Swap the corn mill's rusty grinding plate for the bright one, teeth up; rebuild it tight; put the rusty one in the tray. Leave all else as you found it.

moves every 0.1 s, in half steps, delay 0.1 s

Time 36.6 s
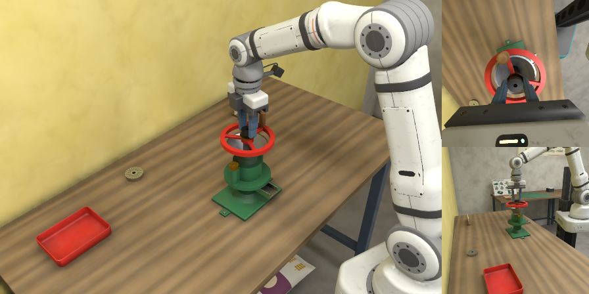C537 R512665486500600500555500416032e568572420

R500500500500492500500
R500498500500454500500
R500498500500410500500
R500498500499386501500
R500498500499382501500
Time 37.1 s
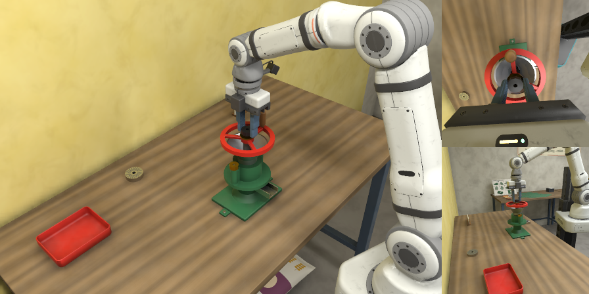C537 R512665486500600500584500445032e568572420

R500498500499380501500
R500498500499380501500
R500498500499380501500
R500496500499380501500
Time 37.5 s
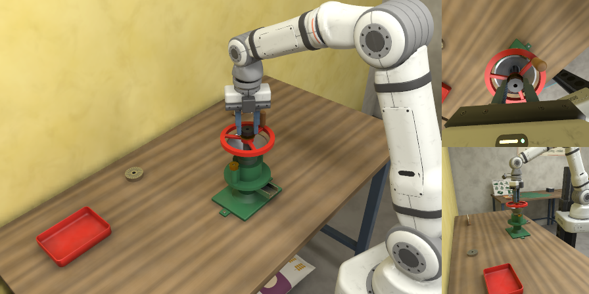C537 R512665486500600500597500525032e568572420

R500496500499380501500
R501496499499380501500
R501496499499382501500
R501496499499382501500
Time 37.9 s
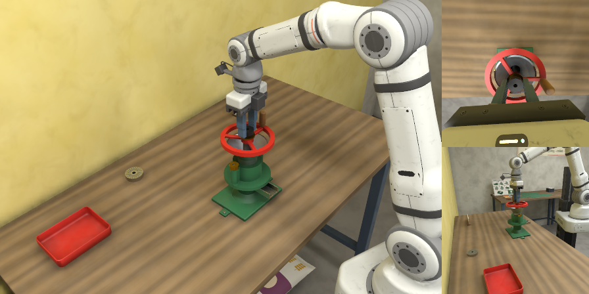C537 R512665486501600500546499589032e568572420

R500496500499380501500
R500496500499380501500
R501496501497380500500
R501496501497380500500
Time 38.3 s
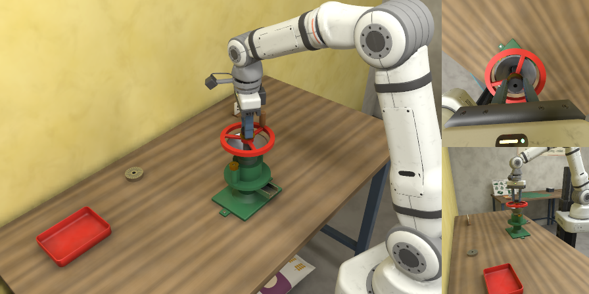C537 R512665486500600501465499594032e568572420

R501494501497380500500
R501494501499380501500
R501494501499380501500
R501494501499380501500
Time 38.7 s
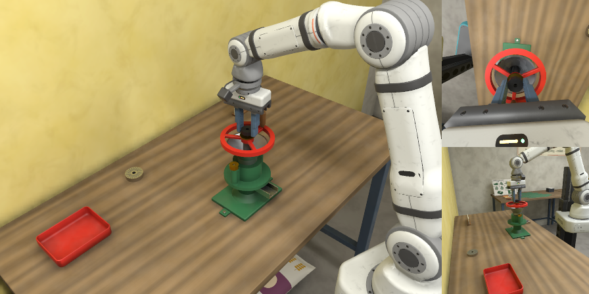C537 R512665486500600501407500537032e568572420

R501494501499382501500
R500498500500390500500
R500500500500428500500
R500500500500468500500
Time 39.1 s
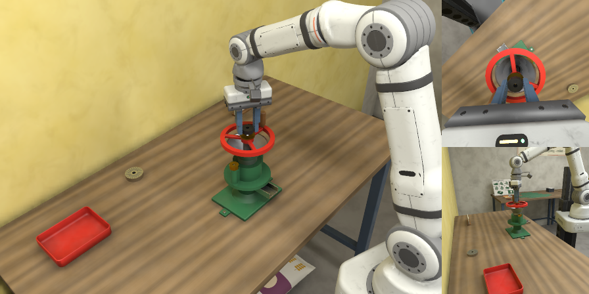C537 R512664486500600500408500460032e568572420

hold
hold
R500488500
R501474501500502500500
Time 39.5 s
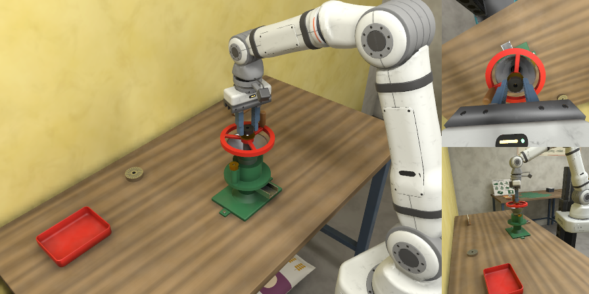C537 R512664486500600500411500454032e568572420

R504450510500506500500
R509436524500514500500
R520436547500528500500
R531450567499546499500
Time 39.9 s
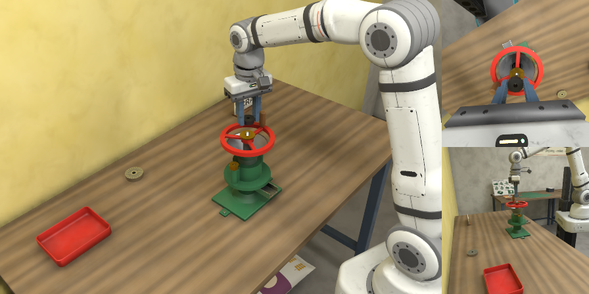C537 R514654489500600500408500460032e570571420

R538474583499568499500
R542498590501588499500
R544526589501602499500
R541550583501608499500
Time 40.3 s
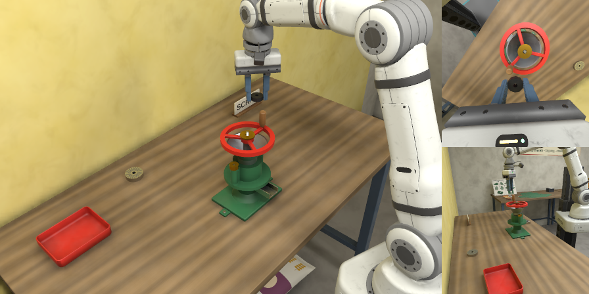C537 R522650506500600500401500511032e569575430

R534572573501612499500
R529584561501612499500
R523592547501612499500
R519598540501614499500
